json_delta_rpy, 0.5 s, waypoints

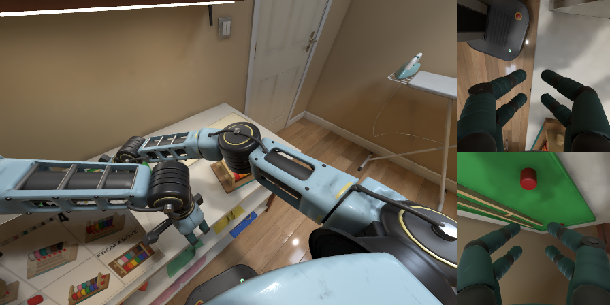R 579 237 884, 35 69 -64, -89 45 0, 33, tips 18 -24 131, 19 24 131, -19 24 131, -19 -24 131. L 293 4 886, 0 0 -100, 94 34 0, 18, tips 19 17 130, 19 -17 131, -19 -17 131, -19 18 131. Base. Camera 126 -32 1342, 61 -28 -74, -41 -91 0

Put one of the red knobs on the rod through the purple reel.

{"right": {"position": {"x": 0.1, "y": 0.5, "z": -23.9}, "index": {"index_x": 0.0, "index_y": 0.1, "index_z": 0.1}, "middle": {"middle_x": 0.0, "middle_y": 0.6, "middle_z": 0.0}, "ring": {"ring_x": 0.0, "ring_y": -0.4, "ring_z": 0.1}}, "left": {"position": {"x": 0.5, "y": -0.4, "z": -24.5}, "thumb": {"thumb_x": 0.0, "thumb_y": -0.7, "thumb_z": 0.0}, "index": {"index_x": 0.0, "index_y": -0.1, "index_z": 0.0}, "middle": {"middle_x": 0.0, "middle_y": -0.1, "middle_z": -0.1}, "ring": {"ring_x": 0.0, "ring_y": 0.1, "ring_z": 0.0}}, "base": {"forward": -0.1, "left": -0.1, "turn_left": 0.0}}
